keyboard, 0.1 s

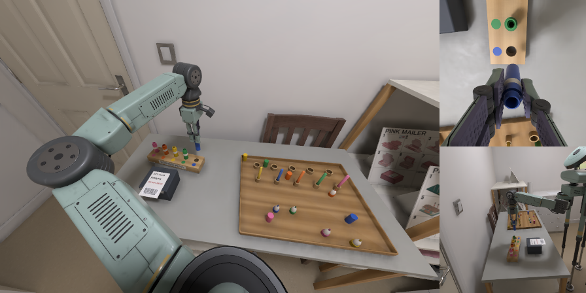R -100 389 492, 1 100 0, 29 0 96, 20. Base. Camera 580, 0 67 74, 100 0 0

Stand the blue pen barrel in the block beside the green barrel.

> a2 f1 x5
